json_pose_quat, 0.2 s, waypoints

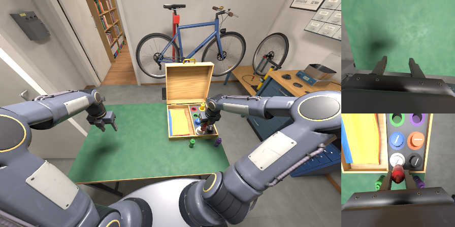R 428 -320 1008, 14 -1 -99, -6 -100 0, 31. L 467 239 1073, 0 1 -100, -15 -99 -1, 58. Base. Head -12 48. Camera 50 -17 1597, 65 -14 -74, -21 -98 0
{"right": {"position": [0.428, -0.320, 1.008], "rotation": [0.004, 0.997, -0.032, 0.072], "gripper": 0.031}, "left": {"position": [0.467, 0.239, 1.073], "rotation": [0.003, -0.997, 0.073, -0.001], "gripper": 0.058}, "base": [0.000, 0.000, 0.000], "head": [-0.207, 0.838]}

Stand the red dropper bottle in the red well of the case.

{"right": {"position": [0.468, -0.324, 1.008], "rotation": [0.005, 0.996, -0.049, 0.071], "gripper": 0.029}, "left": {"rotation": [0.003, -0.997, 0.073, 0.000]}}
